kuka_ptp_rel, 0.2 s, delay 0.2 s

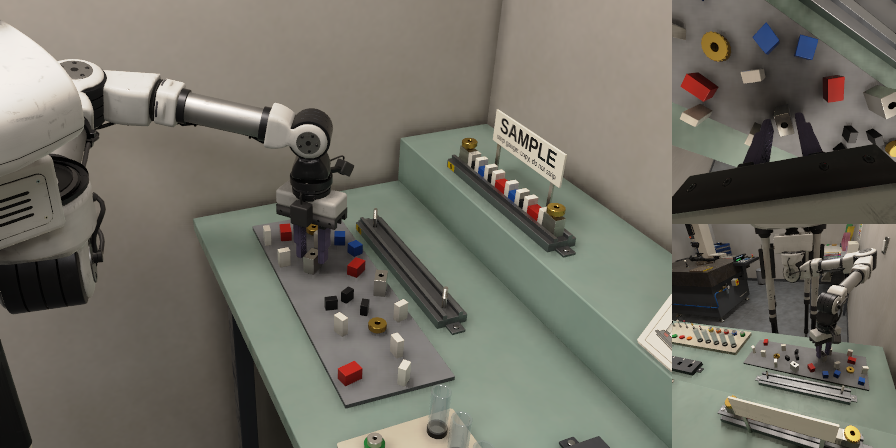R joints -63 102 97 111 82 79 -67, 702 61 43, 0 0 -100, 35 -94 0, 32. Torso joints 631. Base. Camera 5 -752 751, 58 63 -52, 74 -67 1

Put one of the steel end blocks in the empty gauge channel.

; hold
